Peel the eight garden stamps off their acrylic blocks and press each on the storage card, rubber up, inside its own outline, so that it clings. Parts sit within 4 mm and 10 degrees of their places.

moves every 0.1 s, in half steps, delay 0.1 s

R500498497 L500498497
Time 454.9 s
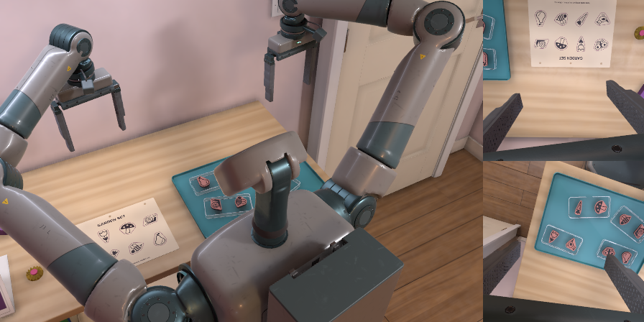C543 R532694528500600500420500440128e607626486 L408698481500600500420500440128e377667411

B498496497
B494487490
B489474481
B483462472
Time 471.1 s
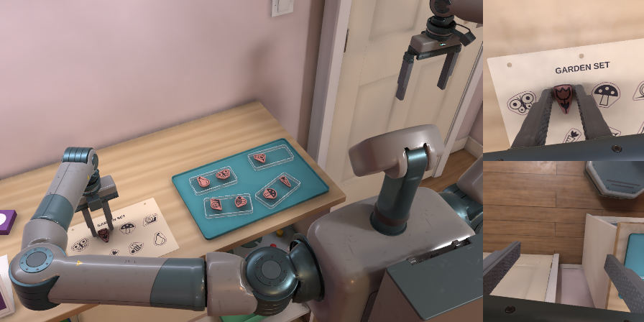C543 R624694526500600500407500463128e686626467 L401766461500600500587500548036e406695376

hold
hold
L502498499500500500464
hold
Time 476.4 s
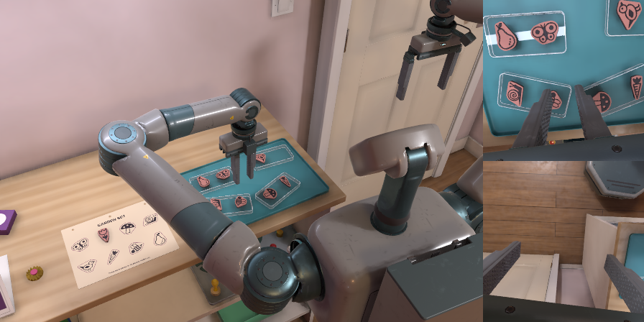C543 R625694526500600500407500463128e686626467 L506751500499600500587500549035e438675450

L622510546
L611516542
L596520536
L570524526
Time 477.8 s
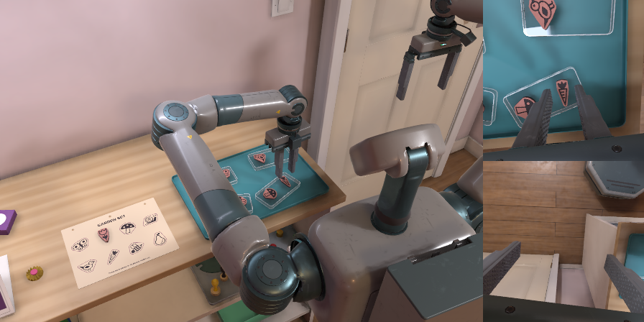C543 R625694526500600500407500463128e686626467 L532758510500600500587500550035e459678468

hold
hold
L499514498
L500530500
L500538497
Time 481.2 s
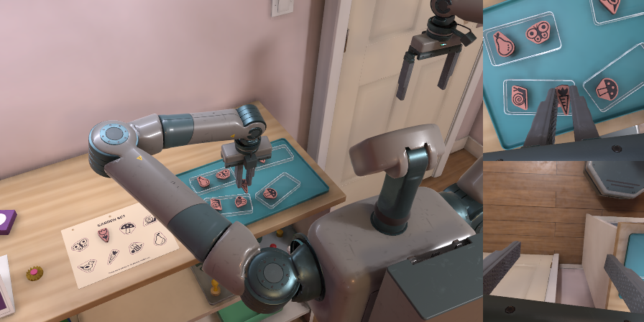C543 R625694526500600500407500463128e686626467 L493751488497599515596499527019e427672434

L386496433486518499500
L386498433489520499500
L386498433487520500500
L385500434489520499500
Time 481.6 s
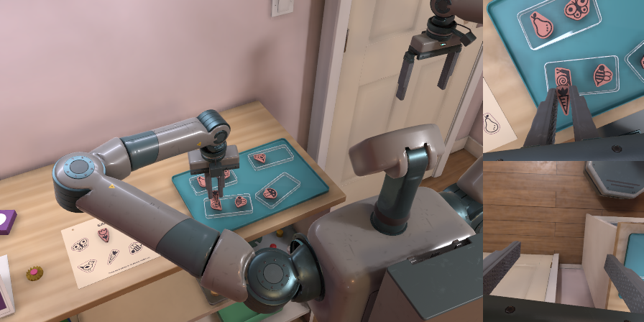C543 R625694526500600500407500463128e686626467 L476751478499600509599500516019e415677413

L385500434489518499500e462528389
L385502434490518500500e469526391
L385502434491520502500e477526398
L386502435493520501500e480530395
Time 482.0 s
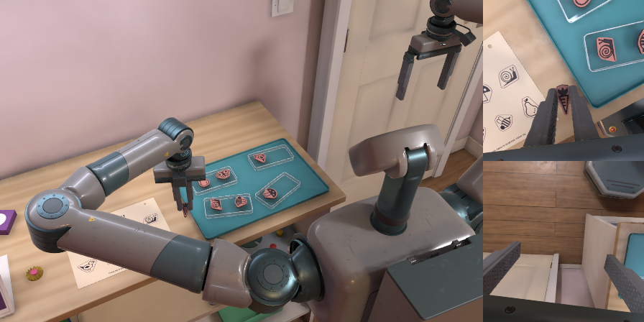C543 R624694526500600500407500463128e686626467 L455751467500600503600499505019e409682393

L386504435494520502500
L384508437496518501500
L384510437497518503500
L387514437498518501500
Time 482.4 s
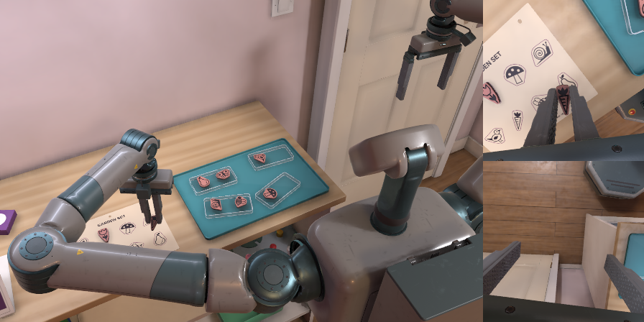C543 R624694526500600500407500463128e686626467 L435753456501600500600499493019e406689375

L391518439500520503500
L402528446500518503500
L417534454500516503500
L440536467498512501500
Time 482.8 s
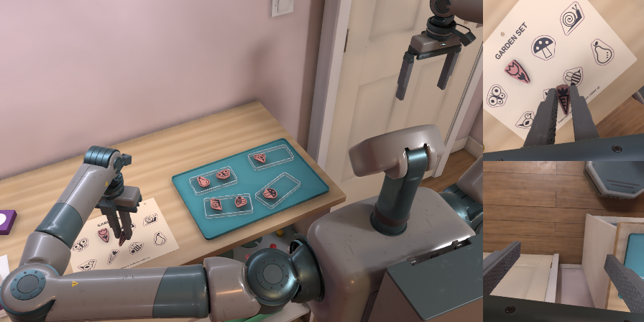C543 R624694526500600500407500463128e686626467 L417757446500600500598500482019e407695362

L461532477500508500500
L481520489
L493510495501502502500
hold
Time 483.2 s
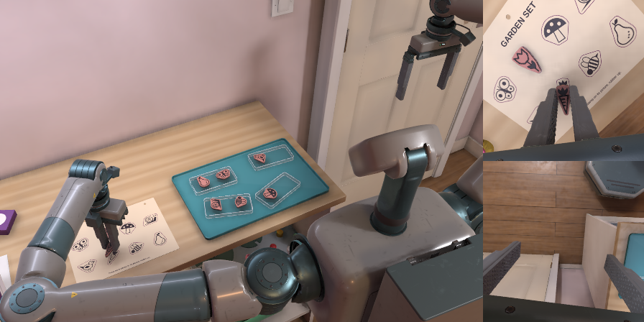C543 R624694526500600500407500463128e686626467 L412762443501600500598499479019e408697358

hold
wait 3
L504496499
hold
hold
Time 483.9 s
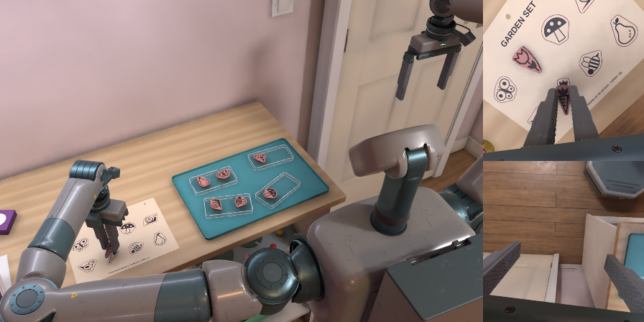C543 R624694526500600500407500463128e686626467 L412762443500600500598500478019e408697358

L503498500
hold
hold
L502514499
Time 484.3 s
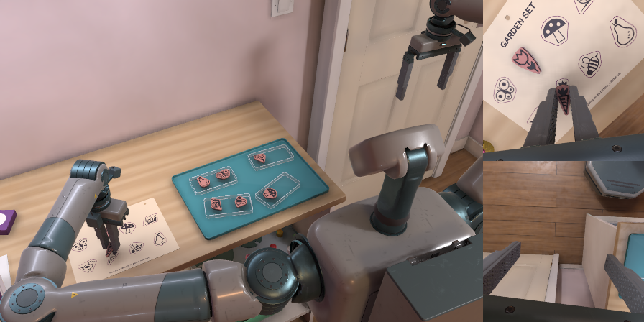C543 R624694526500600500407500463128e686626467 L412762443500600500598500478019e408697358

L502528499
L500536497
L502530499
L502520499
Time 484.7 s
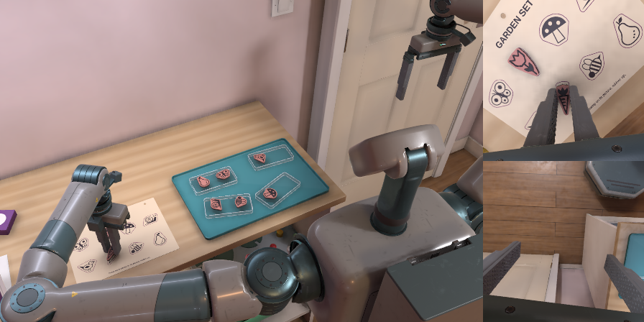C543 R624694526500600500407500463128e686626467 L412767443500600500598500478019e407698358

L502512499
hold
hold
hold
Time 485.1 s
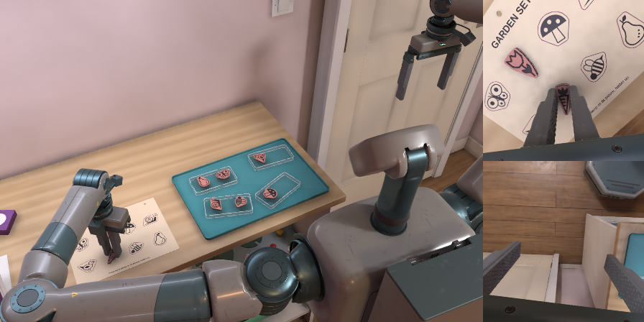C543 R624694526500600500407500463128e686626467 L412769443500600500598500478019e407698358

L502498499500500500510
hold
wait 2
L502496499
L502490499
